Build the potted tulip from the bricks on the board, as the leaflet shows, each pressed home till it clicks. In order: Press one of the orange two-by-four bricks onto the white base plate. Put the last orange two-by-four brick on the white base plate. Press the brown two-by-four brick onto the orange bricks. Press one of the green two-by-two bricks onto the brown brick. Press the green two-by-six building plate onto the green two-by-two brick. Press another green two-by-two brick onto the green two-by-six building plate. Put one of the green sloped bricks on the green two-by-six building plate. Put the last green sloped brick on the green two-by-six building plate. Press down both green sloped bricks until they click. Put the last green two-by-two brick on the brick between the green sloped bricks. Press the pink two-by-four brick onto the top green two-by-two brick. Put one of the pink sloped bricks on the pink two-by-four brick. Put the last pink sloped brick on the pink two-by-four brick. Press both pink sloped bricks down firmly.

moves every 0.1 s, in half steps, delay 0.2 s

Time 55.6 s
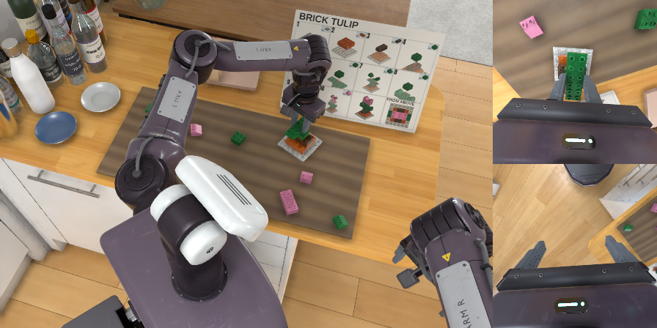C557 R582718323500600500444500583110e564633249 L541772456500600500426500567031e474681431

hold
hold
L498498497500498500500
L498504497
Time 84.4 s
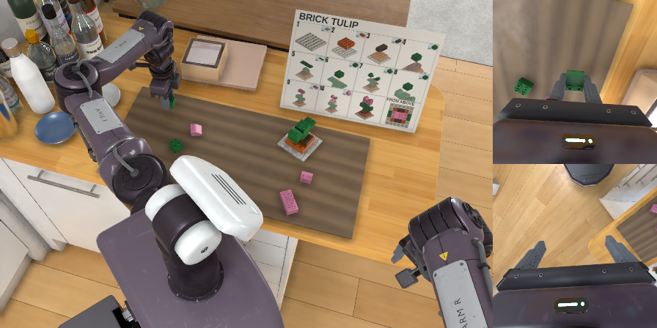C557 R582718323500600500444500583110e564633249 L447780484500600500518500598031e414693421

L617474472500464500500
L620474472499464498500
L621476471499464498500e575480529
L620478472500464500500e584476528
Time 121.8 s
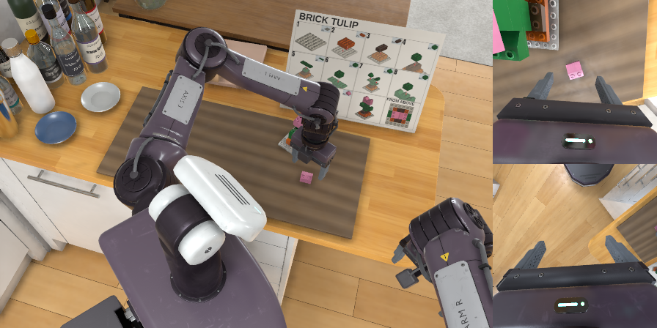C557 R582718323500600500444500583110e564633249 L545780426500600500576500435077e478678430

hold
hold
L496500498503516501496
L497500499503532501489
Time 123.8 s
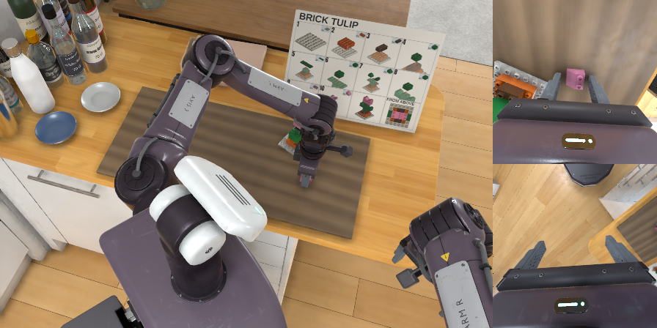C557 R582718323500600500444500583110e564633249 L545791426500600500471500404049e481682429

hold
hold
hold
hold
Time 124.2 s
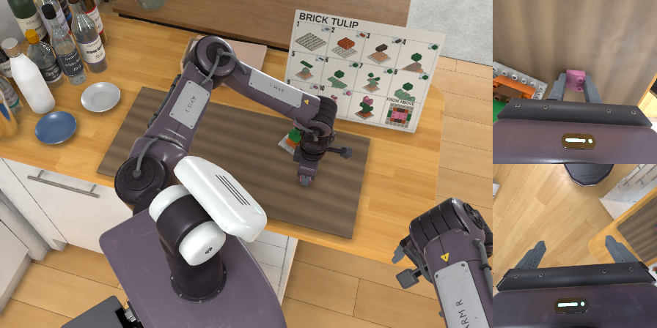C557 R582718323500600500444500583110e564633249 L545792426500600500471500404031e482683429

L497484499
L497472499
L498478497
hold
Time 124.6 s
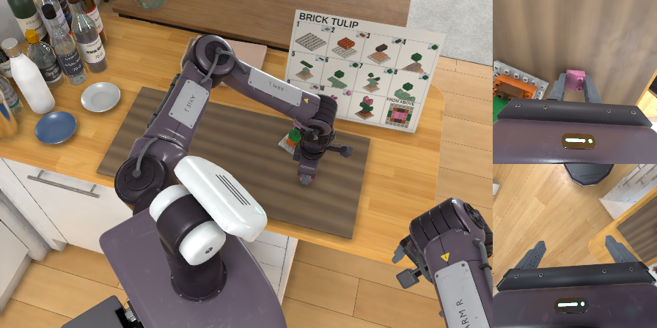C557 R582718323500600500444500583110e564633249 L545790426500600501471500404031e481682429

hold
hold
L499476498
L500456496
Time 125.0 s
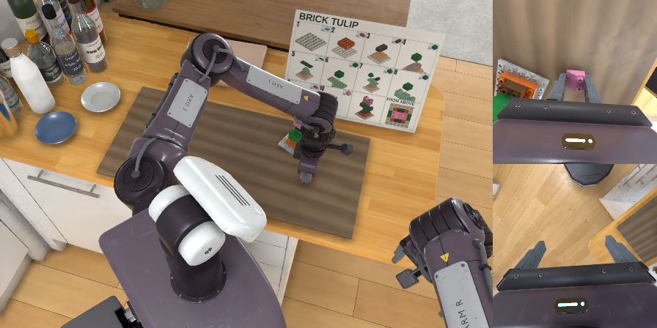C557 R582718323500600500444500583110e564633249 L545788426500600500471500404031e480681429

L499464479
L499486461
L502500447
L504512446
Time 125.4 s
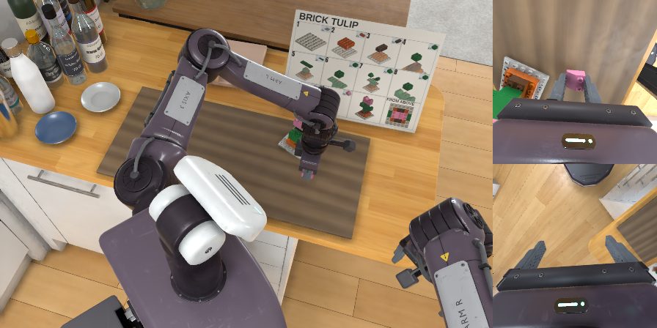C557 R582718323500600500444500583110e564633249 L545782423500600500471500404031e479678430

L502530466
L500540488
L497536499
L497524499
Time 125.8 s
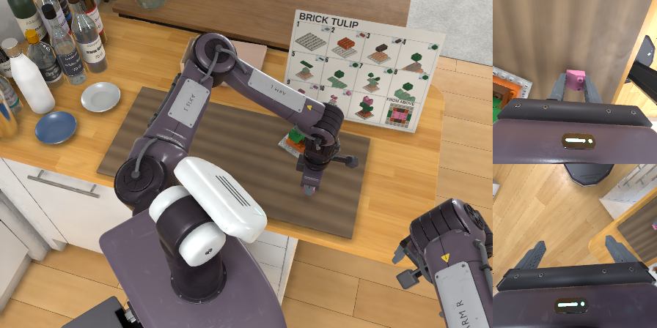C557 R582718323500600500444500583110e564633249 L546787414499600501471500404031e482680429

L496514498
L499506498502500499519
L499502498
hold
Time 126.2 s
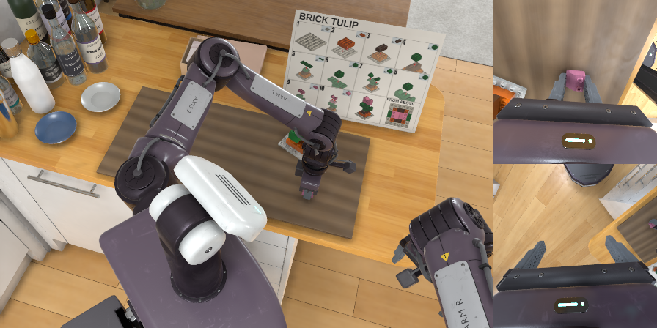C557 R582718323500600500444500583110e564633249 L545792414500600501471500404031e484683429

hold
hold
hold
L499494498
L499476498
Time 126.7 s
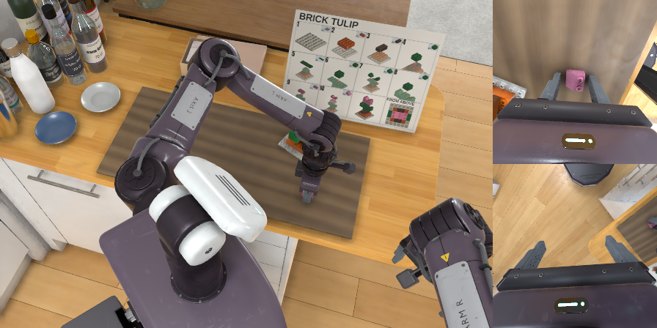C557 R582718323500600500444500583110e564633249 L546792414500600501471501404050e484684428

L499454498
L497444499
L499448498
L499468498
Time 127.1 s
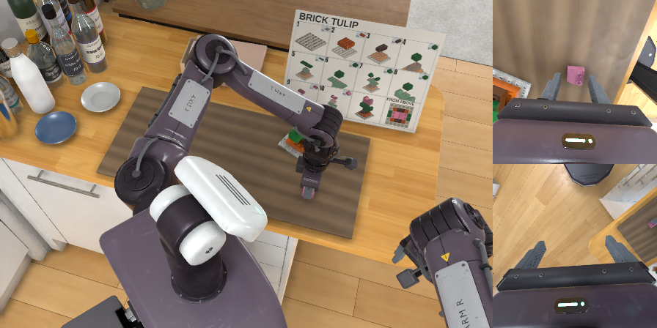C557 R582718323500600500444500583110e564633249 L546785414500600501471501404050e482681429

hold
hold
hold
L496500498497484499500
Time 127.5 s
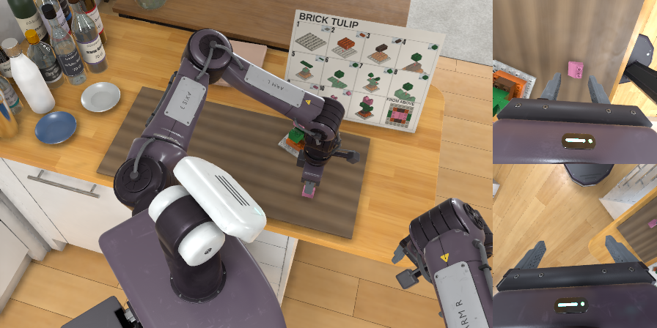C557 R582718323500600500444500583110e564633249 L546780414500600501471501404050e481678429

L496502498497464499500e503506501
L499504498499444498500
L499504498500430500500
L497506499500420500500
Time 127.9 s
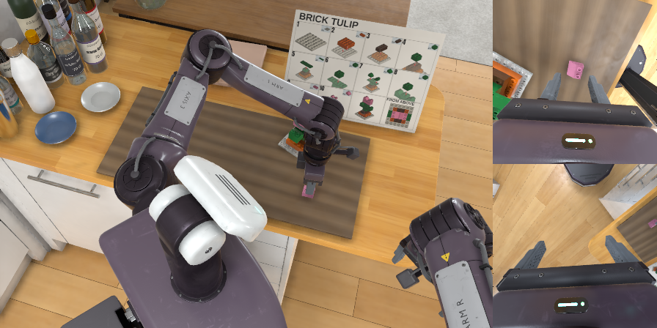C557 R582718323500600500444500583110e564633249 L546780414500600500490500401050e480679429

L499506498500414500500
L498506497500412500500
L499504498501414502500e504512500
L499504498500416500500
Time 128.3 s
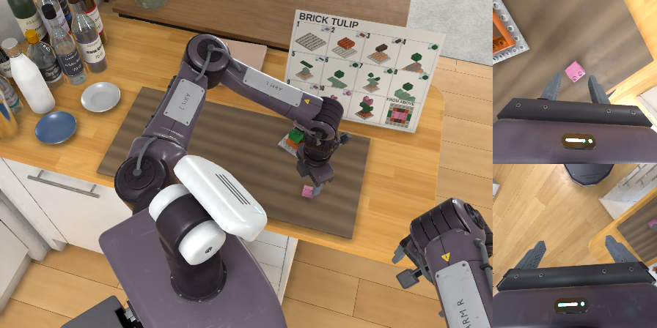C557 R582718323500600500444500583110e564633249 L546782414500600499550499413050e479683430

L499504498500422500500
L499504498500438500500
L497508499500456500500
L497524499500478500500
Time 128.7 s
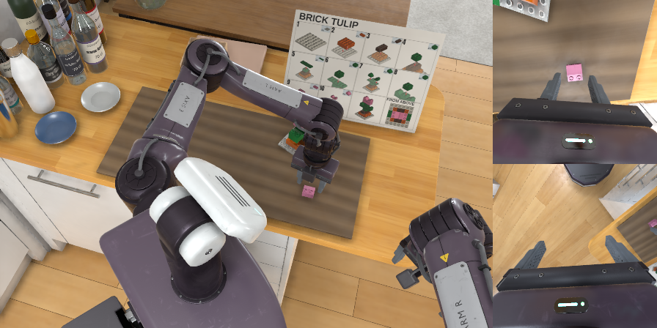C557 R582718323500600500444500583110e563634249 L546783414500600500590500457050e479686431

L496540498
L498536497500500500500
L499524498500500500470
L499510498
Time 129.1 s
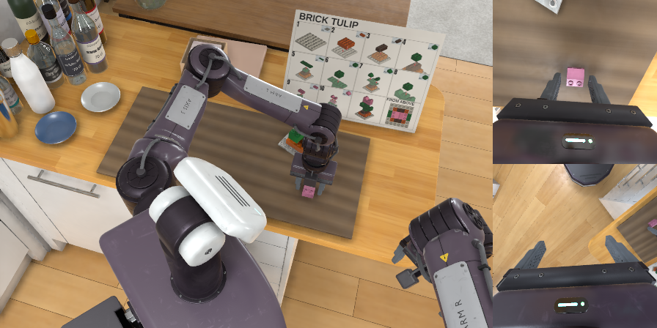C557 R582718323500600500444500583110e563633249 L545790414500600499596500471050e479690430

hold
hold
hold
hold
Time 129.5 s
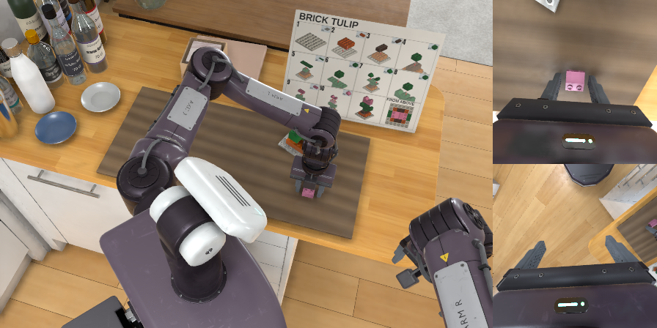C557 R582718323500600500444500583110e563633249 L546792414500600499596500471041e480692430

L499494498
L499472498
L498444501e497472499
L494424520500506500500e487454501
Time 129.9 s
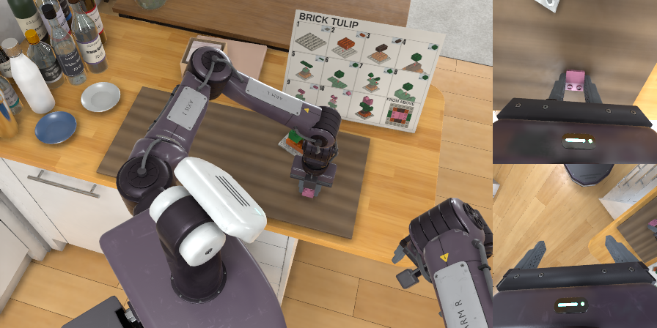C557 R582718323500600500444500583110e563633249 L546791414500600499596500471031e480692430

L490414541500514500500e479440501
L485410563500520500500e479430497
L487408581500526500500e480434494
L485414589500528500500e486452492
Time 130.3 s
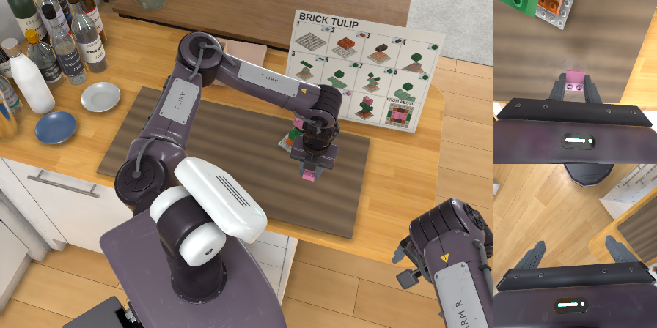C557 R582718323500600500444500583110e564633249 L545774421501600499593499464031e476682431

L484424588501528502500
L485440585501526502500
L487460577500524500500
L489480561502520499500
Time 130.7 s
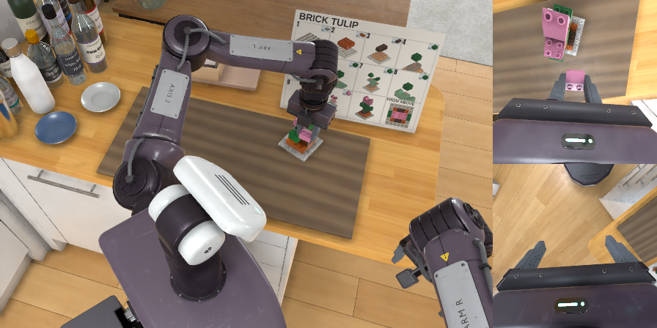C557 R582718323500600500444500583110e564633249 L542756440500600499584499446031e471670430

L492492543503514501500
L496496519503508501500
L499498503
hold
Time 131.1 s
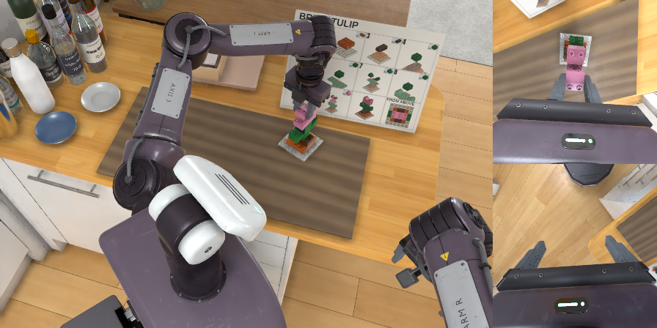C557 R582718323500600500444500583110e564633249 L540753453500600499576500435031e471668429

L498498497
hold
hold
L497506495
L497512495500498500500
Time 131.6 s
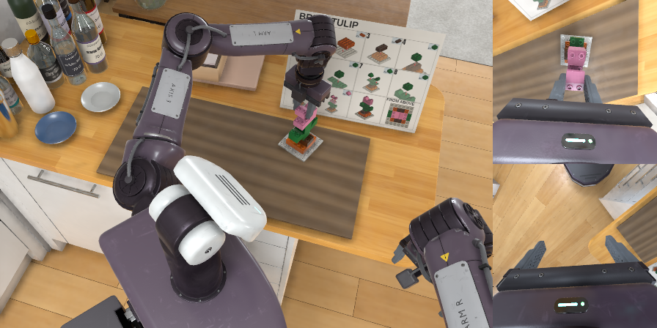C557 R582718323500600500444500583110e564633249 L540752453500600500576500435031e471668429

L497516495
L498518497
L499516498
L500510500
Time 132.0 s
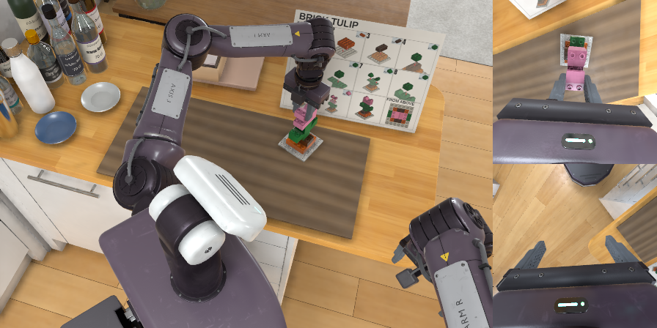C557 R582718323500600500444500583110e564633249 L540755453500600500576500435031e471669430

L501508497
L498506497
L498504497
L498502497
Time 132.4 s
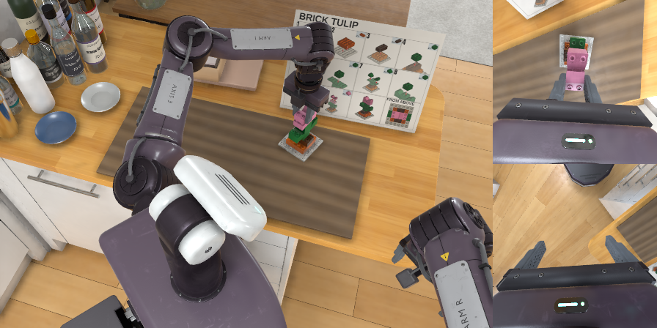C557 R582718323500600500444500583110e564633249 L540758453500600500576500435031e471671430

L499500498
L500500500
L499506498
L498512497
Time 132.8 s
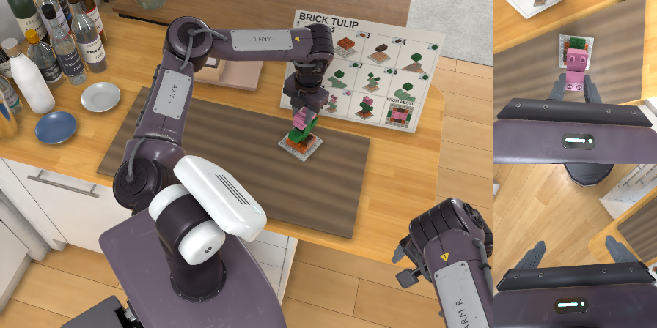C557 R582718323500600500444500583110e564633249 L540759453500600500576500435031e471671430

L498514497
L498516497
hold
hold
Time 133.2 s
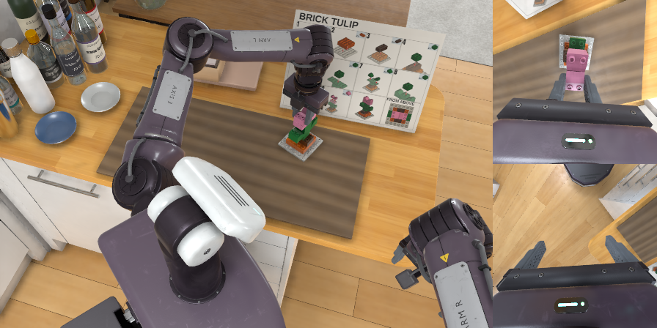C557 R582718323500600500444500583110e564633249 L540760453500600500576500435031e472672430

L499506498
L499500498
hold
hold
L498500497
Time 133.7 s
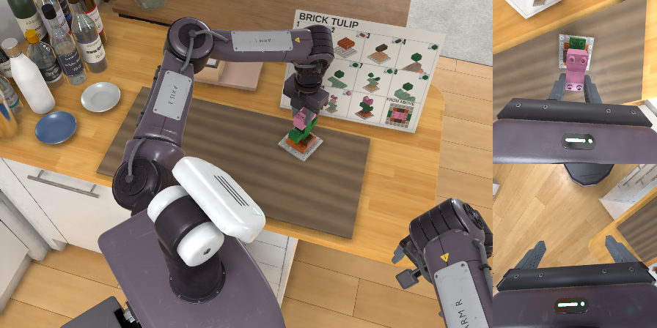C557 R582718323500600500444500583110e564633249 L540760453500600500576500435031e472672430

hold
L498500497500500500515
L498500497500500500513
hold
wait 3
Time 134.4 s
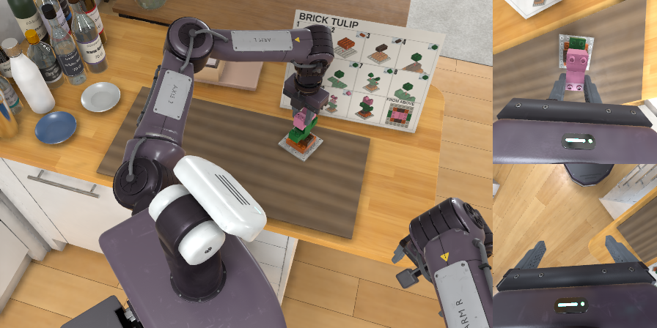C557 R582718323500600500444500583110e564633249 L540760453500600500576500435031e472672430

L499492498
L499468498
L500448496500496500500
L500452496500482500500
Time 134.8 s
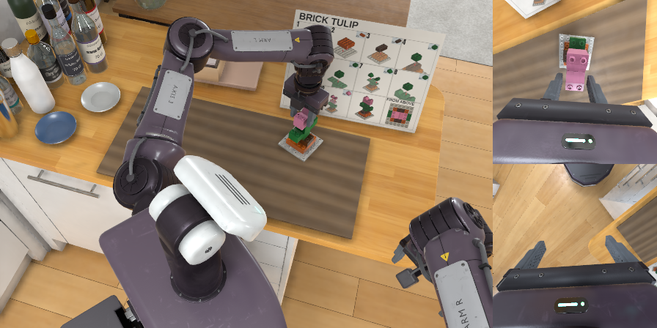C557 R582718323500600500444500583110e564633249 L540760453500600500576500435044e472672430

L500466500500464500503e509482492
L502480503500444500500e515488493
L504488502500428500496e516488492
L501496502500422500500e514496496
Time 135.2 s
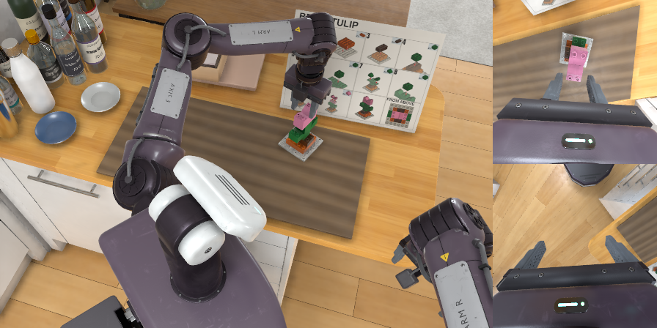C557 R582718323500600500444500583110e564633249 L540751453500600500585500447044e471668429

L502498503500422500492
L502500503500422500500e517500497
L501502502498422501500
L504502502500422500500
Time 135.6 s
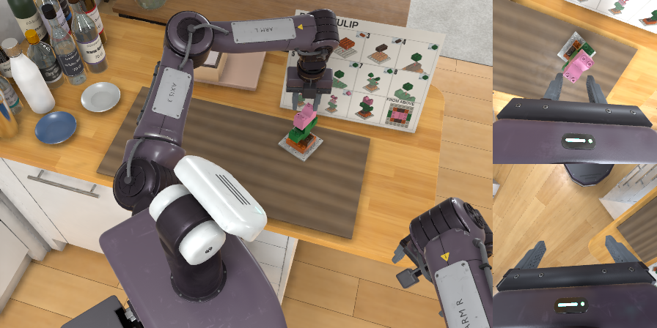C557 R582718323500600500444500583110e564633249 L541749454501600500600499501038e472667428

L504506502500424500497e514512500
L501506502500432500500e517500497
L500506500500444500500
L500512500500468500500
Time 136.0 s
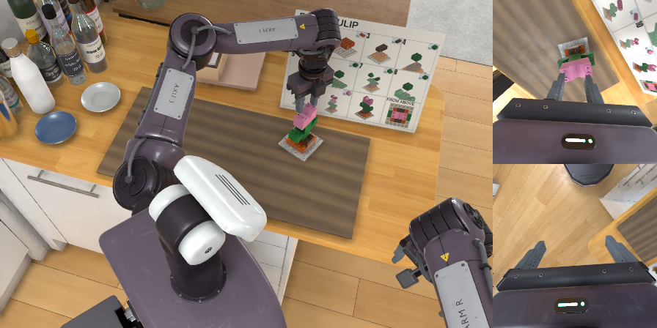C557 R582718323500600500444500583110e564633249 L542750456501600499582500557036e474668428

L499520498
L500520496
L498518497
L498518497
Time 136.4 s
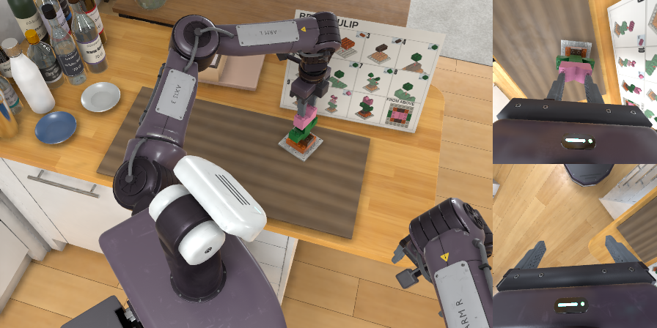C557 R582718323500600500444500583110e564633249 L543754456500600499564500576036e475669429

L498524497
L497526499
L497524499
L497512499e508498497
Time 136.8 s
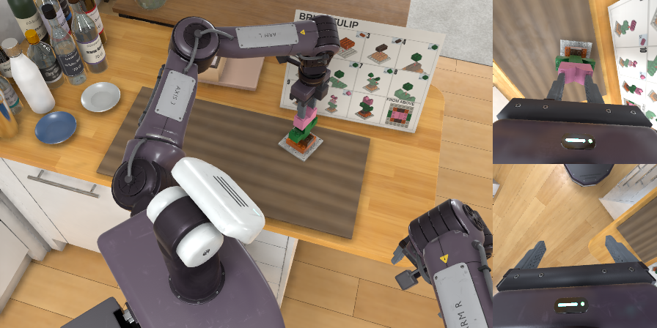C557 R581718322500600500444500583110e564633249 L543755456501600500565499576036e475670429

L497502499
L498500497500500500500
hold
hold
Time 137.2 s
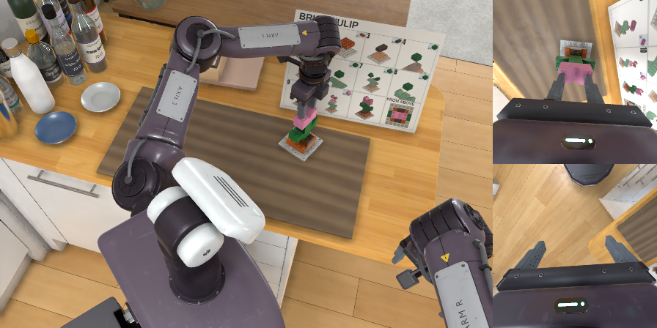C557 R582718323500600500444500583110e564633249 L543755456500600499565500576036e476669428

hold
L498488497
L496476493500500500509
L491470470
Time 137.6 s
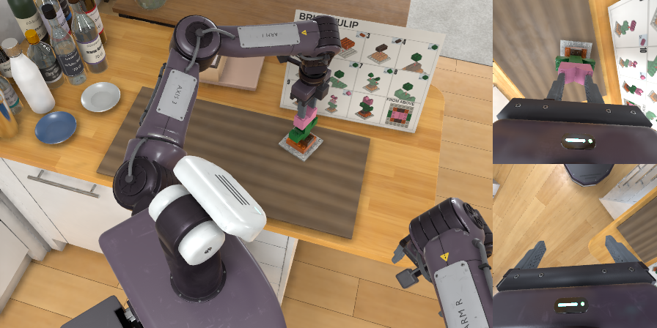C557 R582718323500600500444500583110e564633249 L543755456500600500565500576036e475669428

L483474440500500500524
L475474407e461474498
L468476385500500500522e458474498
L468478381e465472493
